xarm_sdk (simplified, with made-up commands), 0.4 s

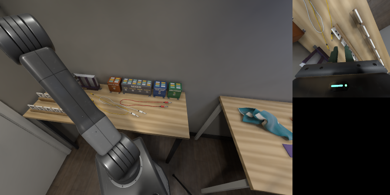R 612 151 144, 4 -9 -100, -42 90 -10, 20. Camera -97 -33 721, 60 -29 -75, -43 -90 0
arm.set_servo_cartesian([612.0, 150.8, 144.2, -174.4, -0.2, -155.0])
arm.set_gripper_position(155)

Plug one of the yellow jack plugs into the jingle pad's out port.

arm.set_servo_cartesian([680.5, 100.1, 91.6, -172.5, -0.2, -148.1])
